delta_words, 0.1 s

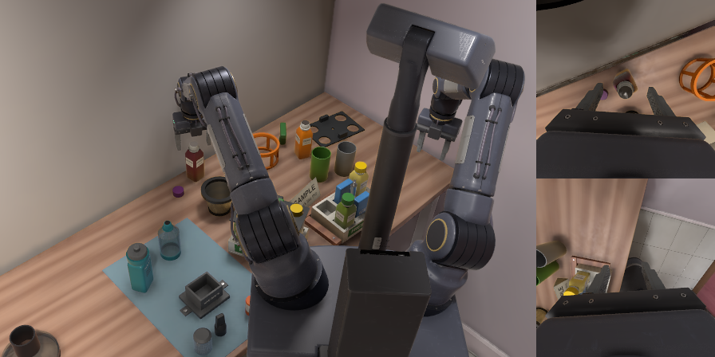R 506 1131 1335, 0 100 0, 88 0 -48, 58. L -180 1195 1418, -5 99 14, 95 0 31, 80. Base. Camera 2092, 2 68 73, 100 -4 0

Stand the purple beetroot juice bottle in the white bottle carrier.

R right 0 L down 4 B500500500
